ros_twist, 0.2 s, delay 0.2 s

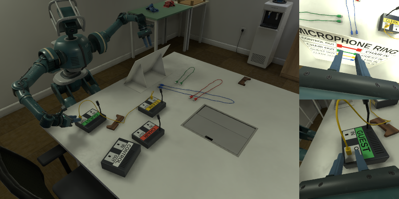R 485 -327 68, -8 85 -52, 99 10 1, 32. L 427 422 304, 41 0 -91, 0 -100 0, 34. Base. Camera 1511 -800 983, -53 60 -60, 75 66 0

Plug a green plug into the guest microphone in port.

right_twist: {linear: {x: -0.030, y: 0.006, z: 0.187}, angular: {x: -0.18, y: -0.07, z: 0.50}}
right_gripper: {position: 0.035}
left_twist: {linear: {x: 0.000, y: 0.000, z: 0.000}, angular: {x: 0.00, y: 0.00, z: 0.00}}
left_gripper: {position: 0.034}
cmd_vel: {linear: {x: 0.000, y: 0.000}, angular: {z: 0.00}}
